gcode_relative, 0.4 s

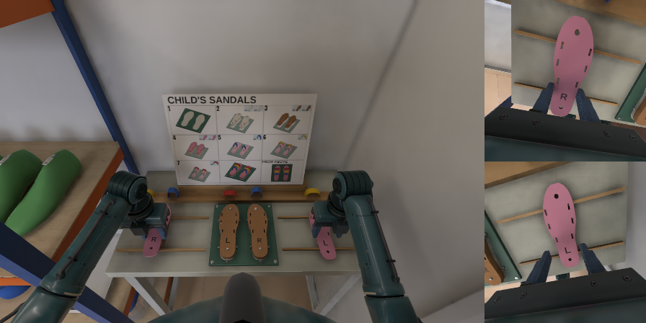R 437 -236 50, 3 -1 -100, 0 -100 1, 56. L 434 245 48, 3 1 -100, 1 -100 -1, 43. Base. Head 0 43. Camera 112 0 625, 73 0 -68, 0 -100 0

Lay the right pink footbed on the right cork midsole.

T1 G91 G1 X0.1 Y-1.7 Z0.0
T2 G91 G1 X1.3 Y-95.4 Z2.1 A-0.3 B0.0 C0.0 S36.9
